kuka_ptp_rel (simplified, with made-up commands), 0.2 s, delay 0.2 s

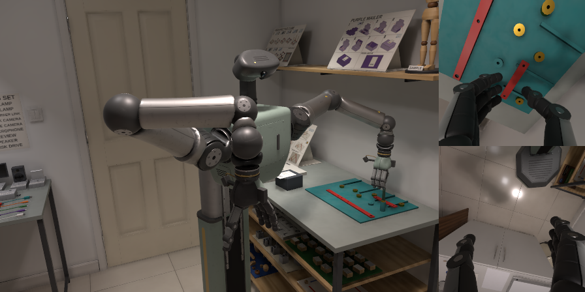R joints 163 61 -142 130 -85 32 55, 379 -346 351, 0 -1 -100, 0 100 -1, 126, tips 0 -75 145, 23 74 147, 0 74 147, -23 74 147. L joints 50 106 -80 81 -64 17 -17, 229 734 107, 0 -4 -100, -7 100 -4, 33, tips 0 26 144, 23 -25 146, 0 -25 146, -23 -25 147. Torso joints 769. Base. Camera 936 -906 800, -73 63 -27, 66 75 -5

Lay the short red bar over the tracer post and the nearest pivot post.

L: PTP_REL {A1 -1.61, A2 -1.25, A3 1.18, A4 -1.49, A5 0.17, A6 0.13, A7 -7.59}
L: GRIP(33.7)
